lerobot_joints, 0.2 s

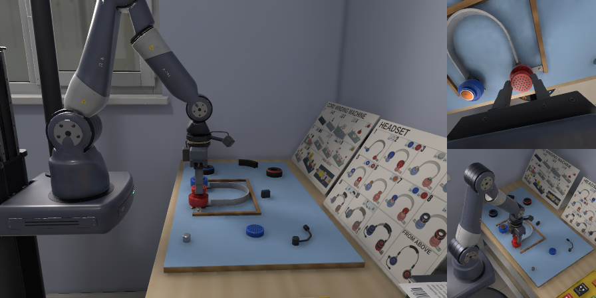R joints -5 27 116 0 37 4, 377 28 78, 0 0 -100, 0 -100 0, 42. Torso joints 494. Base. Camera 396 -834 409, 6 97 -25, 100 -6 1
{"j1.pos": -4.7, "j2.pos": 27.1, "j3.pos": 115.6, "j4.pos": 0.5, "j5.pos": 37.4, "j6.pos": 4.3, "grip.pos": 39, "t1.pos": 493.9, "forward.pos": 0.0, "left.pos": 0.0, "turn_left.pos": 0.0}

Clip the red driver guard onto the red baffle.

{"j1.pos": -4.8, "j2.pos": 27.8, "j3.pos": 116.0, "j4.pos": 0.5, "j5.pos": 36.5, "j6.pos": 4.4, "grip.pos": 29, "t1.pos": 493.9, "forward.pos": 0.0, "left.pos": 0.1, "turn_left.pos": 0.0}
